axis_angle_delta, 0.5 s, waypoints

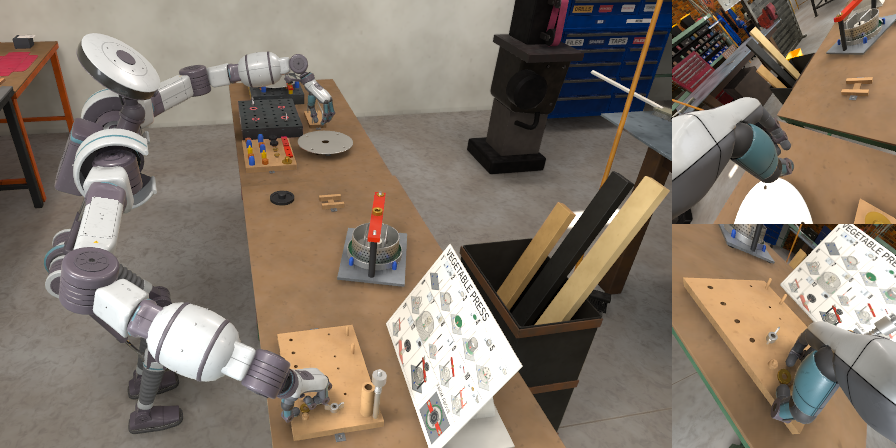R 444 -900 -1, 0 0 -100, 95 30 0, 21, tips 24 29 133, 25 87 135, 9 54 92. L 883 416 193, 0 0 -100, -71 71 0, 16, tips 21 -40 153, 30 -76 155, 6 -76 155. Base. Camera 208 -1744 1107, 28 79 -54, 95 -32 3

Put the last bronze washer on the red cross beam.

right position: -0.1 0.0 -0.2; rotation: -0.30 0.93 0.20 0.2; gripper: 1.3; thumb: 0.0 0.6 0.0; index: 0.0 -0.7 0.1; middle: 0.0 0.0 0.0
left position: 0.0 -0.1 0.0; thumb: 0.0 0.0 0.0; index: 0.0 0.0 0.0; middle: 0.0 -0.1 -0.1
base: 0.0 0.0 0.0
